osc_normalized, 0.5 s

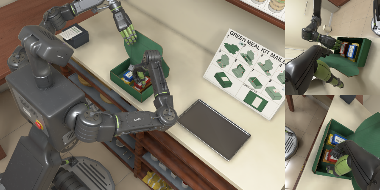R 481 -77 934, -7 -23 -97, 23 94 -24, 34, tips 15 22 124, 21 72 125, 4 71 125, -12 72 122, -28 74 109. L 574 111 1076, 35 -23 -91, 55 84 -1, 96, tips 15 11 123, 21 -102 125, 4 -104 126, -13 -105 122, -28 -103 103. Base. Camera -323 -769 2084, 50 42 -76, 68 -73 5

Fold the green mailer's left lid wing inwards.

[0.004, 0.000, -0.123, 0.000, 0.000, 0.000, 0.28, 0.000, 0.000, 0.000, 0.000, 0.000, 0.000, 0.000, 0.000, 0.000, 0.000, 0.000, 0.000, 0.000, 0.000, 0.000, 0.009, -0.104, -0.256, 0.003, -0.005, -0.002, -1.00, 0.000, 0.000, 0.000, 0.000, 0.000, 0.000, 0.000, 0.000, 0.000, 0.000, 0.000, 0.000, 0.000, 0.000, 0.000, 0.000, 0.000, 0.000]
